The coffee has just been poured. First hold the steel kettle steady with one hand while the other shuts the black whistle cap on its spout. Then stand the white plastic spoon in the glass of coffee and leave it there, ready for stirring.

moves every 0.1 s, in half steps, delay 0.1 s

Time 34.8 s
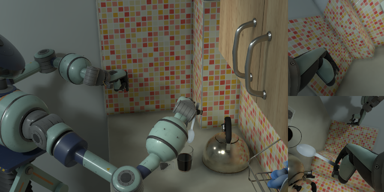C525 R542702640570541559435501576001t517534607i519555608m506544567r490541559e476714537 L473705695530588536444547432000t521456580i517452625m506457575r490460566e382676716

R480512499
R468526501
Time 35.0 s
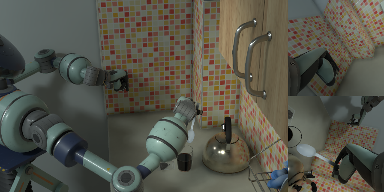C525 R542703640570541559435501576001t517534607i519555608m506544567r490541559e476714537 L473705695530588536444547432000t521456580i517452625m506457575r490460566e382676716

R472542500502500499500e494520500
R484554498e494520502
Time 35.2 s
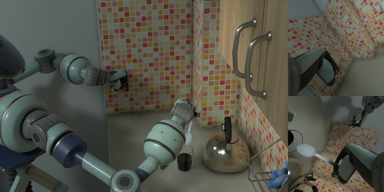C525 R539706640570541559435500576001t517534607i519555608m506544567r490541559e475717537 L473705695530588536444547432000t521456580i517452625m506457575r490460566e382676716

R492558495
R493556492
